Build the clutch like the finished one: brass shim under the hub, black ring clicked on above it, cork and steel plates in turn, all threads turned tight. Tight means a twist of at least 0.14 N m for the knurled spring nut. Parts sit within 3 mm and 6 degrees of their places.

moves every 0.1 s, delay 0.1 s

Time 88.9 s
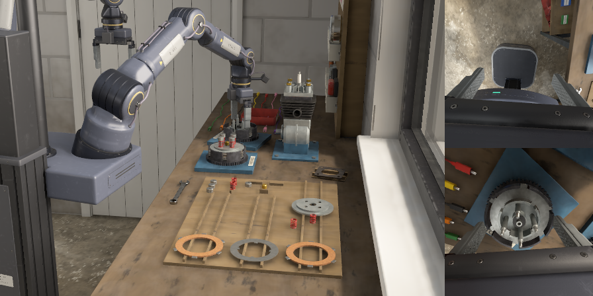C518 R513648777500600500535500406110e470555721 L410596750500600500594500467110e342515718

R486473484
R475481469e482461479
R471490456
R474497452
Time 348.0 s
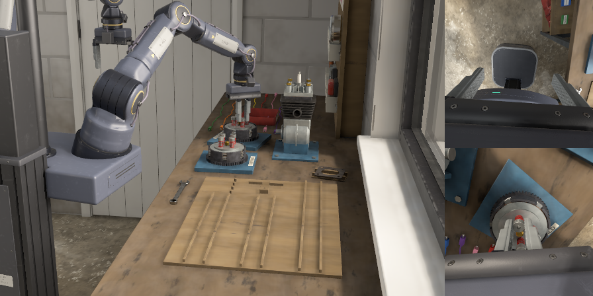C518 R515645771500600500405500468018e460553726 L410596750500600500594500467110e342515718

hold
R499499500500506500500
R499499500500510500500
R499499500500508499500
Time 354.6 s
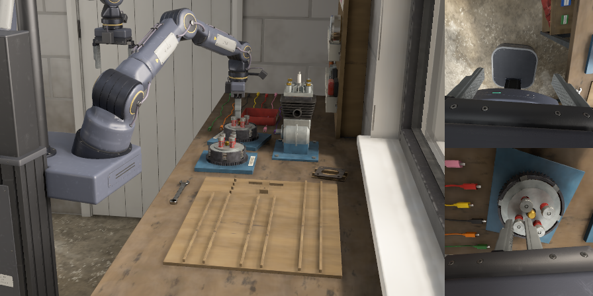C518 R511645783500600500486500401018e464557726 L410596750500600500594500467110e342515718

R499499499500550500500
R499499499500540500500
R499499499500531500500
R499499499500529500500
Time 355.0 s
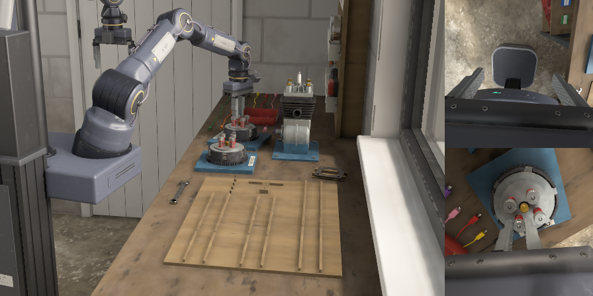C518 R511645783500600500428500430018e461558728 L410596750500600500594500467110e342515718

R499499499500523499500
hold
R499499499500503500500
R499499499500501500500
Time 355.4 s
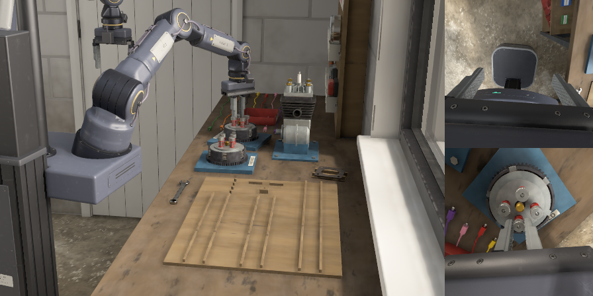C518 R511645783500600500413500450018e460558729 L410596750500600500594500467110e342515718

hold
hold
R499499499500507500500
R499499499500513500500
R499499499500510500500
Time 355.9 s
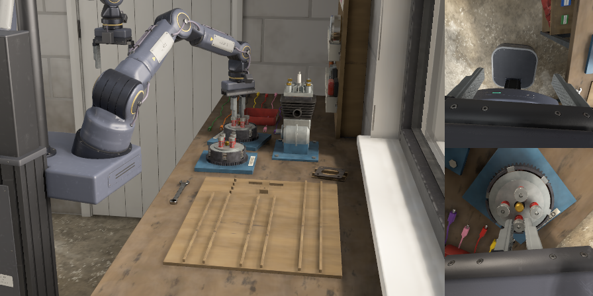C518 R511645782500600500410500456018e460558729 L410596750500600500594500467110e342515718

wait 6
R499500499
hold
hold
R499500499500507500500
R499500499500513500500
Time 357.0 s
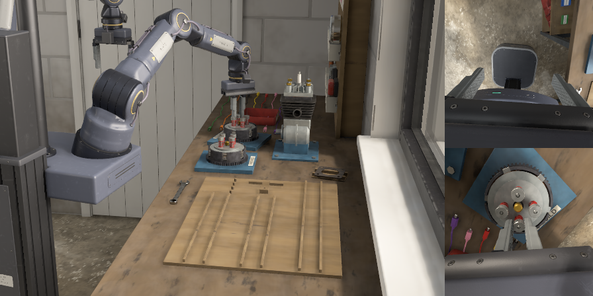C518 R511645783500600500408500461018e459559730 L410596750500600500594500467110e342515718

R499500500500510500500
hold
hold
R499499499500507500500
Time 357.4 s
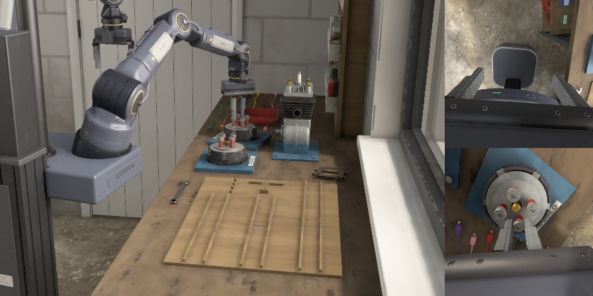C518 R511645783500600500404500472018e459559730 L410596750500600500594500467110e342515719

R499499499500513500500
R499500499500510500500
hold
hold
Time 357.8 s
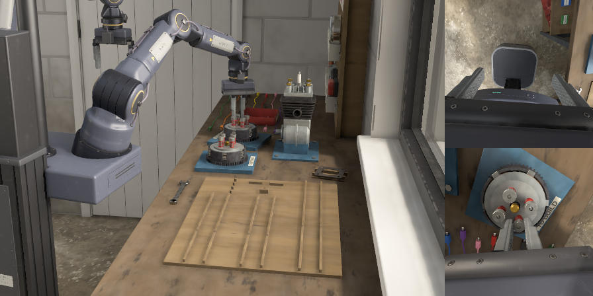C518 R511645783500600500401500484018e459559730 L410596750500600500594500467110e342515719

R499499499500507500500
R499499499500512500500
R499499500501510500500
hold
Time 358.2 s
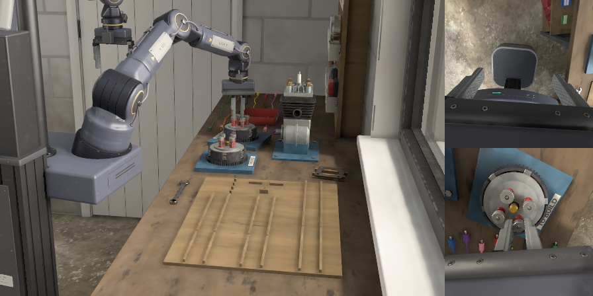C518 R511645782500600500400500493018e458560730 L410596750500600500594500467110e342515718

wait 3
R499499499500500500510
R499499499500500500507
hold
hold
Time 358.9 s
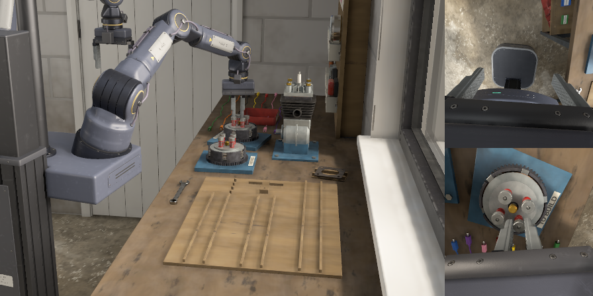C518 R511645783500600500400500496018e458559730 L410596750500600500594500467110e342515718

hold
hold
R500495499
R499487499
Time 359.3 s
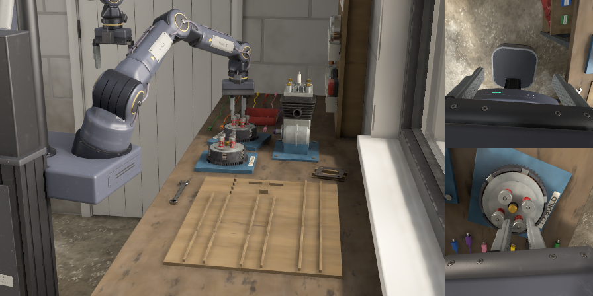C518 R511645782500600500400500496025e458559730 L410596750500600500594500467110e342515718

R500482499500490499500
R502484498500472499500e502496497
R504489497500458500500
R507493496500454500500
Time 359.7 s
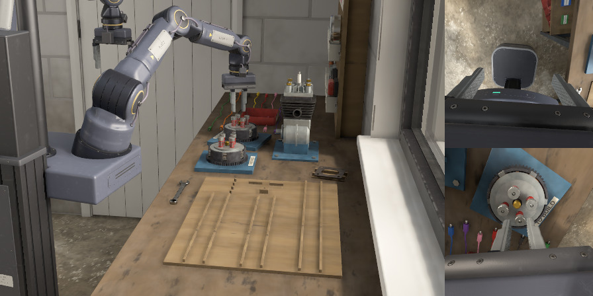C518 R512639782500600500405500470025e458557729 L410596750500600500594500467110e342515718

R509495495500454500500
R509498494500454500500
R508500495500454500500
R508501495500454499500
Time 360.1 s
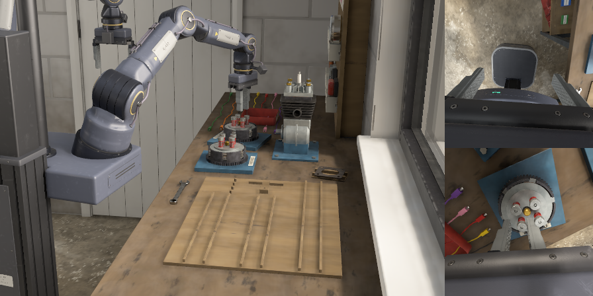C518 R516637780500600500445500417025e463556726 L410596750500600500594500467110e342515718

R507504495500454499500
R505508496500453500500
R503510498500463500500
R500510499500482500500
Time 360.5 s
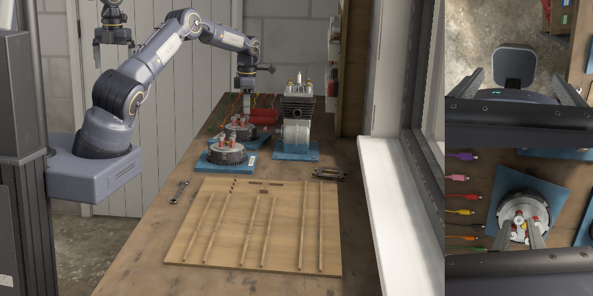C518 R519640779500600500508500400025e468557724 L410596750500600500594500467110e342515718

R499509499
R499508499
R499506499500500500500
hold
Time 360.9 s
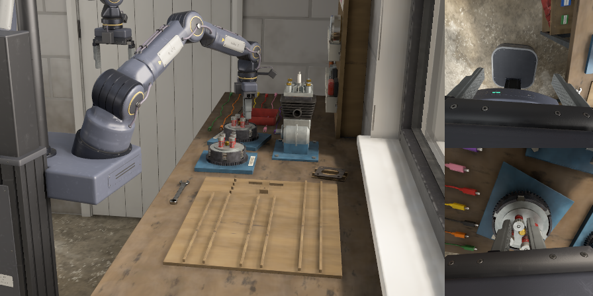C518 R519644779500600500517500401025e469559724 L410596750500600500594500467110e342515718

hold
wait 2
R499499500500500500475
hold
hold
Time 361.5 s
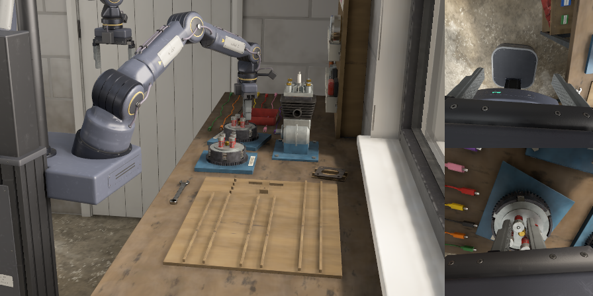C518 R519645779500600500517500401025e470559724 L410596750500600500594500467110e342515718

hold
R499499499500503499500
R499499499500519499500
R499499499500536500500
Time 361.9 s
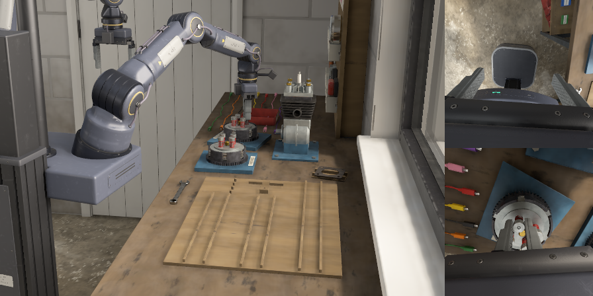C518 R519645779500600500515500401018e469559724 L410596750500600500594500467110e342515718

R499499499500544500500
R499499499500545500500
R498499499500546500500e492504507
R499499500500546500500
